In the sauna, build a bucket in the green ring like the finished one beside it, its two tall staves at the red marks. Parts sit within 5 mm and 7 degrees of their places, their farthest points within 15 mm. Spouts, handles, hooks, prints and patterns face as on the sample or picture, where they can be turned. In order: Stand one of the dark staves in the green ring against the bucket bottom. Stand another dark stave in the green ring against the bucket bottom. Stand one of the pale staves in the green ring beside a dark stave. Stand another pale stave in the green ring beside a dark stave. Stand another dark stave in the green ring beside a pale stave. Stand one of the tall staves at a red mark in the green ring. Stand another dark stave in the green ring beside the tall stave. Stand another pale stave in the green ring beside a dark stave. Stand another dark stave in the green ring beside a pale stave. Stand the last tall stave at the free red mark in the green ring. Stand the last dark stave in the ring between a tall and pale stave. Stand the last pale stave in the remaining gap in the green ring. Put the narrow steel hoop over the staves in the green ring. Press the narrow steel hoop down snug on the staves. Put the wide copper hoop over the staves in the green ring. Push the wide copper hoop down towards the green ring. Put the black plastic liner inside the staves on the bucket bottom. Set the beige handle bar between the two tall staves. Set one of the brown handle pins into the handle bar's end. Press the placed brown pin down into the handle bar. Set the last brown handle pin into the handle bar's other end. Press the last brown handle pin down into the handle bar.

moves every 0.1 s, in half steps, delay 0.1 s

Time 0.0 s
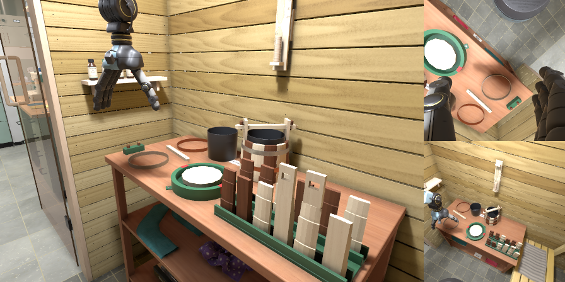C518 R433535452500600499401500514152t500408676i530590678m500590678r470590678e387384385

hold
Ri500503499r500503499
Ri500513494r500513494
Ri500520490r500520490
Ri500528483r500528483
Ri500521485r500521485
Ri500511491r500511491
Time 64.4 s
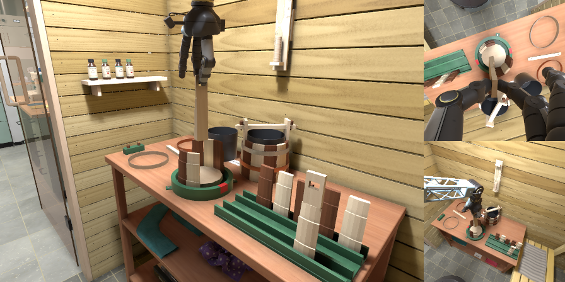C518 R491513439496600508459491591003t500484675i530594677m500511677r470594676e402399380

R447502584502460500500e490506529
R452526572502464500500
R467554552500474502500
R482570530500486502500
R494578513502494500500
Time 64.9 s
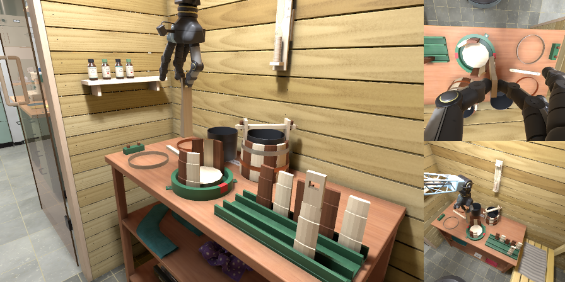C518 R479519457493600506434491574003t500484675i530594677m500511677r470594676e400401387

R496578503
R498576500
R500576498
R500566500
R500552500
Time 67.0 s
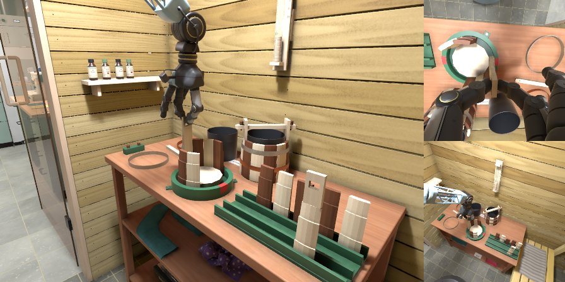C518 R479549457494600505432492573003t500484675i530594677m500511677r470594676e410410396

R500510500
R500510500
R500512500
R500512500
R500510498
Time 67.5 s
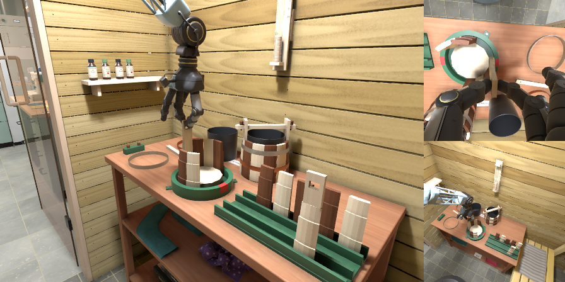C518 R479552457494600505432492573003t500484675i530594677m500511677r470594676e411412397

R500504500
R500502500
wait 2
Rt500509496m500486494
Rt500503499m500495498
Rt500499500m500501500
hold
Rt500499500
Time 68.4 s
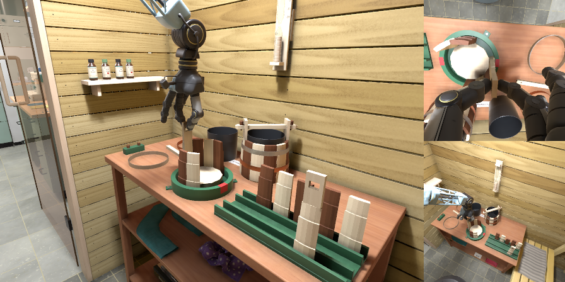C518 R479553457494600505432492573006t500484675i530594677m500513677r470594676e411412398

Rt500499500m500500499
Rt500497500m500502500
Rt500496500m500503500
hold
Rt500498500i500514493m500503500r500514493
R500494500t500499501i500519489m500503501r500517491
R500476500i500522486r500517490
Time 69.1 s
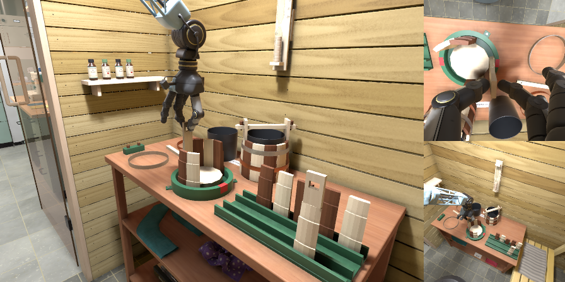C518 R479553457494600505432492573014t500479675i530597675m500516677r470597675e411412398

R504454497500504500500i500515489r500516489
R521440481500518500500i500512491m500501500r500514490
R540442459500532500500i500507494m500501500r500510492
R560468439500548500500i500504496e500492484
R574498427500560500500i500502498r500502498e515506494
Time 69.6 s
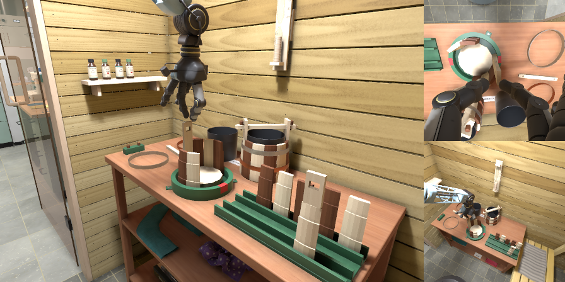C518 R483542453495600506441492580017t500479676i530623659m500519678r470623659e408408393

R581520424500564500500r500504497e528516500
R583526422500564500500e534520500
R583528420500564500500r500502498e536522503
R583526422500566500500
R581528422500566500500
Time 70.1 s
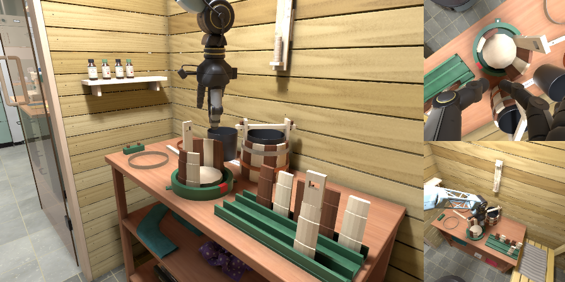C518 R503545434499600508493492599017t500479676i530625657m500519678r470625657e415412393

R581528422500564498500
R581526422500564498500
R579526422500564498500
R579528424500562498500
R572532431500558498500
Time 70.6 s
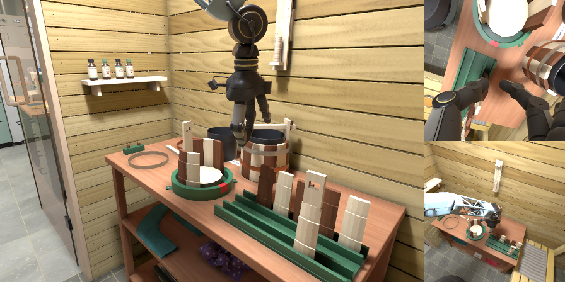C518 R525552414503600508549492587017t500479676i530625657m500519678r470625657e427420393

R551538452500540498500
R528540473500522498500e524534513
R509528491e511520511
Re503506506
hold
